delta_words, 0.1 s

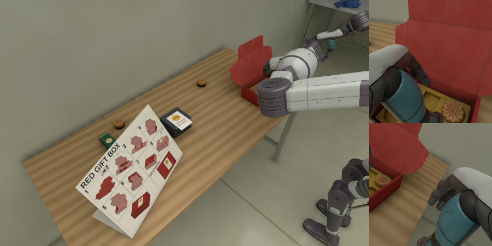R 727 745 1222, -18 98 -9, -77 -8 63, 70, tips 21 13 153, 30 103 155, 6 104 155. L 467 784 1121, 4 90 43, 99 0 -10, 38, tips 22 -17 153, 21 -98 155, 9 -54 90. Base. Camera 1697, -3 72 69, 100 4 0

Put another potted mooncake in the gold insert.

R up 1 tipaway 0 open 1t500500500i500500500m500500500 L left 29 up 15 near 36 cw 2 open 1t500500500i500499500m500499503 B500500500
